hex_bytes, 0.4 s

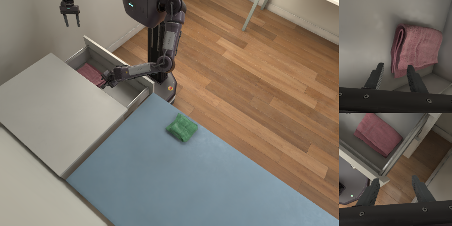R -564 1064 1250, 3 91 -40, -100 0 -8, 62. L -334 1263 934, -47 81 35, -64 -59 49, 44. Base. Camera 1940, 8 87 49, 100 -9 0

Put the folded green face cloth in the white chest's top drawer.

8008008008008008006F67E88925D190E7E6803988800800800
